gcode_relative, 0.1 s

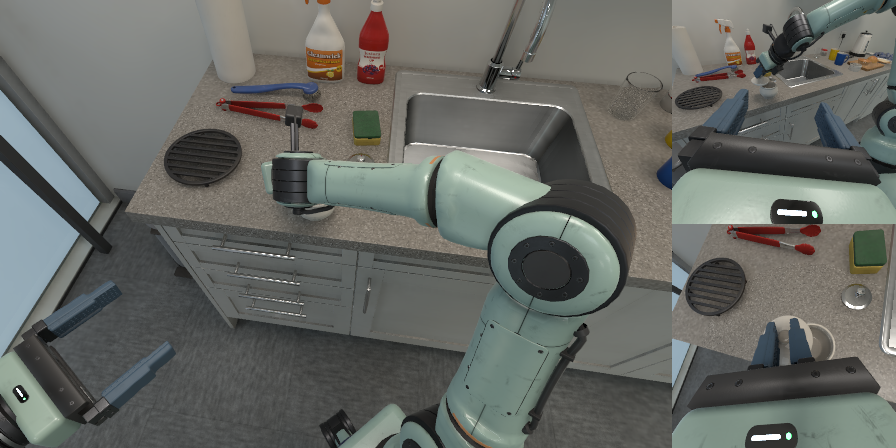R 440 -251 1037, 66 -28 -69, -39 -92 0, 19. L 263 62 1139, 23 -96 -13, -97 -22 -11, 94. Camera 12 -42 1554, 45 -33 -83, -59 -80 0

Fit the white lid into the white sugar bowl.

T1 G91 G1 X0.0 Y0.0 Z0.0 A0.0 B0.0 C0.0 S0.0
